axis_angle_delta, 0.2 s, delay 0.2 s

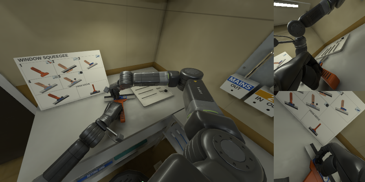R 540 -243 835, 0 0 -100, 100 6 0, 15, tips 10 32 123, 25 59 125, 7 65 126, -10 40 61, -21 40 55. L 421 -219 832, 32 -53 -78, -40 67 -62, 0, tips 21 -44 80, 17 -48 125, 6 -44 74, -10 -40 66, -22 -39 60. Base. Head -39 36. Camera 123 -56 1299, 55 -50 -67, -62 -78 8

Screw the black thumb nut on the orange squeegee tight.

right position: 0.1 -0.2 0.0; rotation: 0.00 0.00 -1.00 35.3; gripper: 0.0; thumb: 1.4 4.1 -2.3; index: -0.5 -1.8 -0.8; middle: -0.2 -2.6 -1.4; ring: 0.0 0.0 -0.4; little: 0.0 0.1 -0.3
left position: 0.2 0.2 -1.5; rotation: 0.86 0.45 0.25 1.7; thumb: 0.1 0.1 0.0; index: 0.3 1.5 -0.6; middle: 0.0 0.0 0.1; ring: 0.0 0.0 0.0; little: 0.0 0.0 0.0
base: 0.0 0.0 0.0
